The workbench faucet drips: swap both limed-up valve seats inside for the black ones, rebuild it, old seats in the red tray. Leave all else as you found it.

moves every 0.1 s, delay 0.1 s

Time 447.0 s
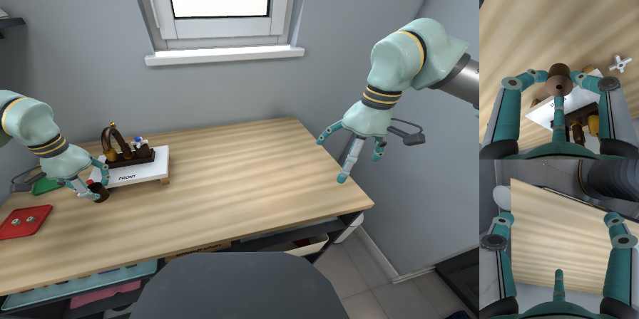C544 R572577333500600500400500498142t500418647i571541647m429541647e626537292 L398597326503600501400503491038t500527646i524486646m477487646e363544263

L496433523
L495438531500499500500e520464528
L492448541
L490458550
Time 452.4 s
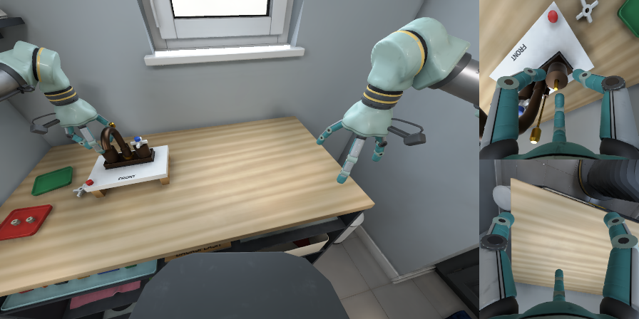C544 R572577333500600500400500498142t500418647i571541647m429541647e625537292 L386587358503600501401503489052t500534646i529483646m471484646e378536287

L457525468500496499500
L457537468500496499500m499499501
L459543469500496499500i501500501
L461546470
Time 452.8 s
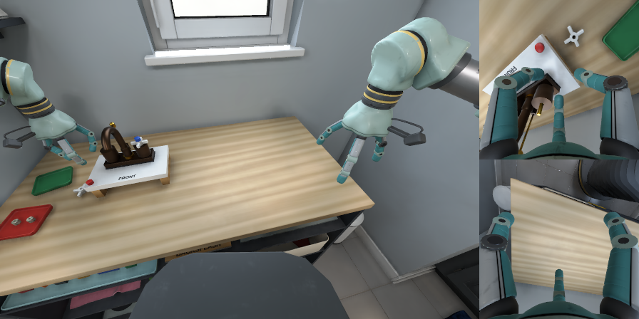C544 R572577333500600500400500498142t500418647i571541647m429541647e626537292 L373597349505600501401505485056t500536646i531482646m469482647e371541278

L467548473500497500500
L473549478
L483544486
L491536492500499500500
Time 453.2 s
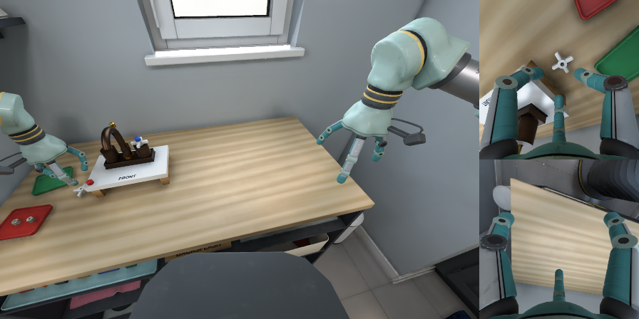C544 R572577333500600500400500498142t500418647i571541647m429541647e626537292 L364610343505600501402505482056t500536646i531482647m469482647e367547272

L497523496
hold
hold
hold
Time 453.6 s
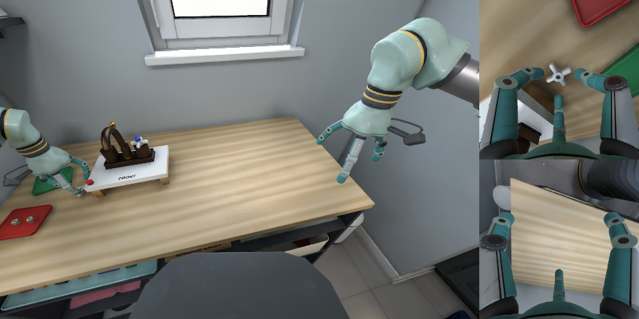C544 R572577333500600500400500498142t500418647i571541647m429541647e626537292 L363618342505600501402505482056t500536646i531482647m469482647e366551271

hold
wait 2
L501505499500501500500
L501512499500502500500
L501517499
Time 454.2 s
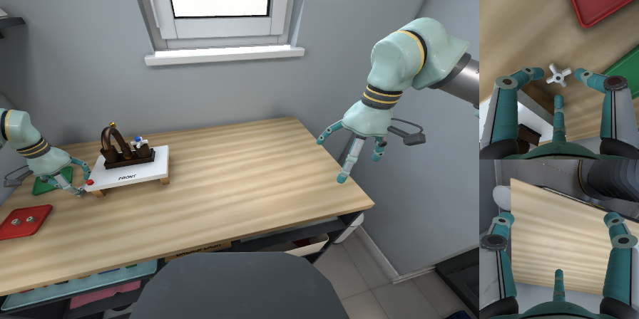C544 R572577333500600500400500498142t500418647i571541647m429541647e626537292 L363619341505600501402505482056t500536646i531482647m469482647e366552271

L501517499t500497501i496502500m504503500
L501512499501501500500t500489501i490505500m509506500
L500506499501502500500t500497499i495503498m505503498
Lt500497500i497501500m503501500
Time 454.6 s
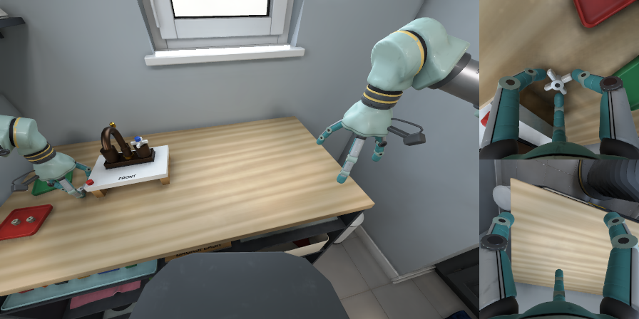C544 R572577333500600500400500498142t500418647i571541647m429541647e626537292 L363624342505600501401505484044t500530647i525485647m474485647e366554271

L501500499500502500500t500497499i498502499m502502499
Lt500493499i494504499m506504499
L501500499500502500500t500491498i491506497m509506497
hold
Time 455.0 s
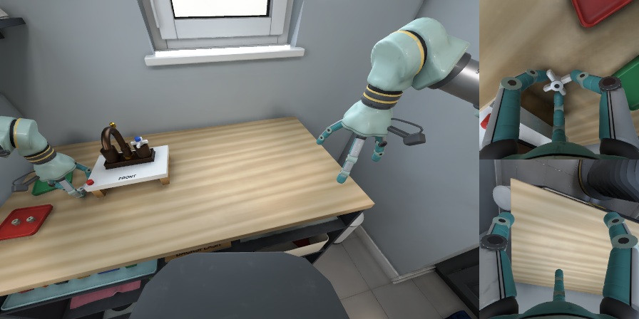C544 R572577333500600500400500498142t500418647i571541647m429541647e625537292 L363624342505600501401505486040t500529647i523486646m477485646e366554271

L501498499500502500500m506506498
L501490499i496506498m503506498
L502480500i497506498
L505463503
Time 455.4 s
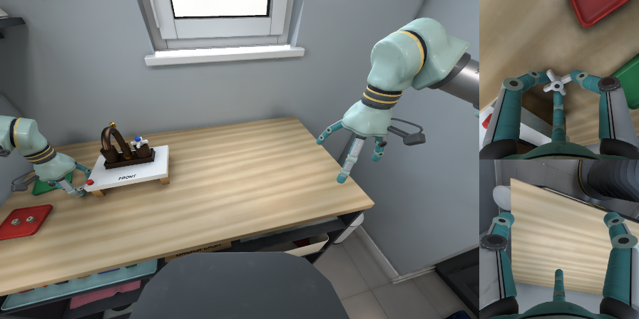C544 R572577333500600500400500498142t500418647i571541647m429541647e626537292 L363623342505600501401505487038t500529647i521486646m479486646e366554271

L511450506500499500500
L520441512500498501500e509473514
L528438518
L534438522500497501500i498506498m502506498
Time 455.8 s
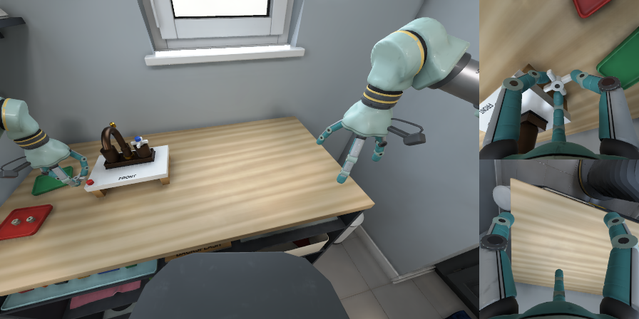C544 R572577333500600500400500498142t500418647i571541647m429541647e626537292 L367607345504600501401505486038t500529647i521486646m479486646e368546273

L536439525500497501500
L538440526500497502500
L539441526500497502500
L541447528499497502500t500491497i499506499m501506499
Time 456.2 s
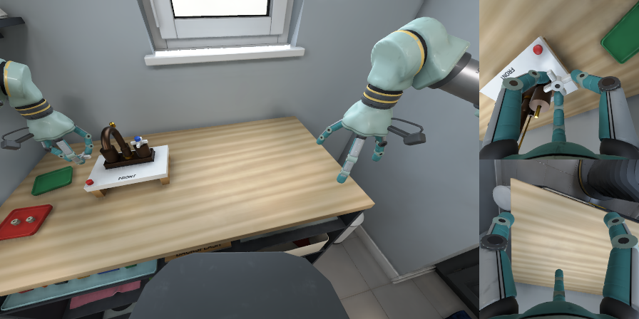C544 R572577333500600500400500498142t500418647i571541647m429541647e626537292 L376591352503600501401503483038t500530647i521487645m478487645e372539279

L542456528499496502500
L535477523
L525496516
L513505508
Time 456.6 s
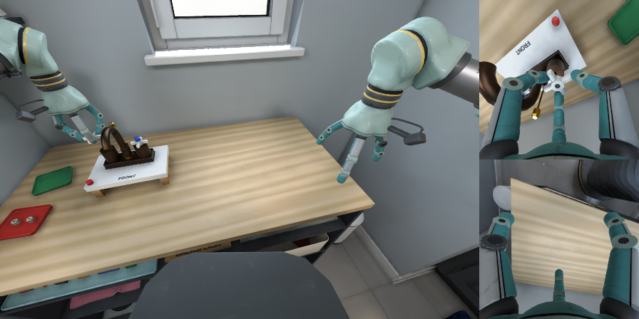C544 R572577333500600500400500498142t500418647i571541647m429541647e625537292 L388579360501600500402501480038t500530647i522487646m478487646e381531289

hold
hold
hold
hold
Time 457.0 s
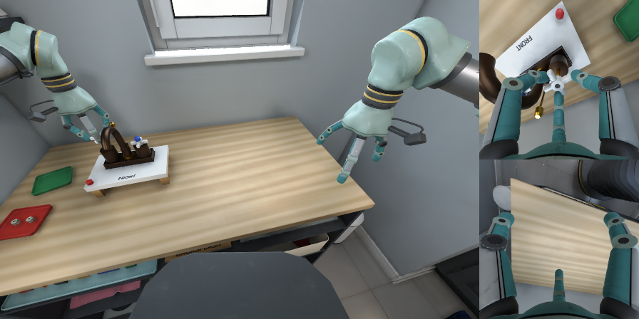C544 R572577333500600500400500498142t500418647i571541647m429541647e626537292 L390581362501600500402501480038t500530647i522487646m478487646e383532292

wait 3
L500499498
L500501498
L500503498501500501500
L501505498
L501506499
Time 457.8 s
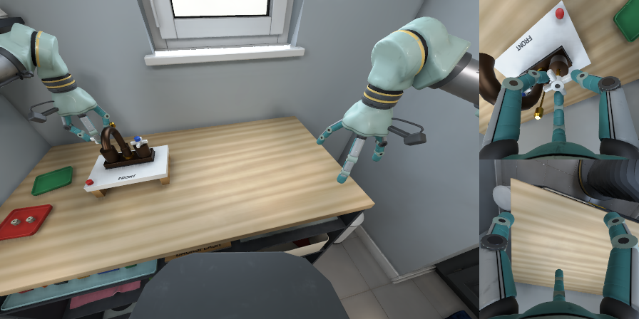C544 R572577333500600500400500498142t500418647i571541647m429541647e625537292 L390582362501600500402501480038t500530647i522487646m478487646e383532291

L501507498
L500507499501500501500
L500507498
L500507499
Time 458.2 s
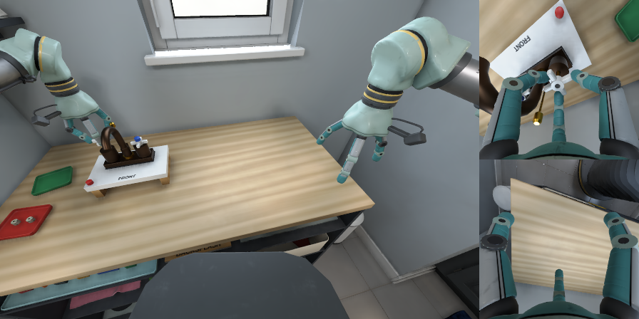C544 R572577333500600500400500498142t500418647i571541647m429541647e625537292 L390585362500600501402500480038t500530647i522487646m478487646e382534291

L501507498
L501507499
L501507499
L500507499
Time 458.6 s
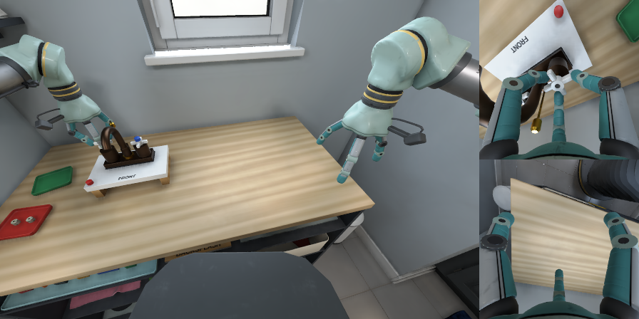C544 R572577333500600500400500498142t500418647i571541647m429541647e625537292 L390587362499600501402500480038t500530647i522487646m478487646e381535291

L500507498
L500506498
L500506498
L501506499
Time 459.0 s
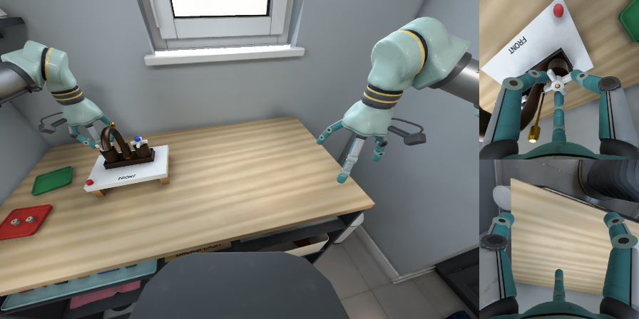C544 R572577333500600500400500498142t500418647i571541647m429541647e625537292 L390589362499600501402500480038t500530647i522487646m478487646e381536291

hold
L501502499
hold
hold
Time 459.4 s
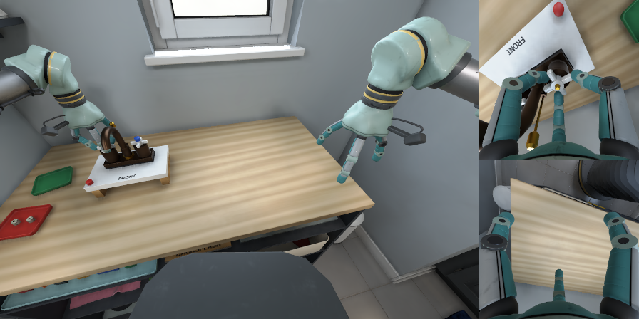C544 R572577333500600500400500498142t500418647i571541647m429541647e625537292 L390591362500600502402500480038t500530647i522487646m478487646e381537291

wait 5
L500499499
hold
hold
L500500499t500493498i499504500m501504500
Lt500498500i500501500m500501500
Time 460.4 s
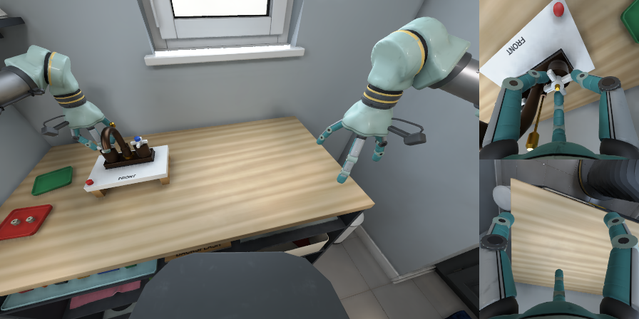C544 R572577333500600500400500498142t500418647i571541647m429541647e625537292 L390591362500600502402500480038t500530647i522487646m478487646e381537291

L500500499501501500500t500501500i501500500m499500500
Lt500502500i502499500m498499500
L500500499500502500500t500503500i504498500m496499500
L500497498500502500500t500504500i505498500m495498500
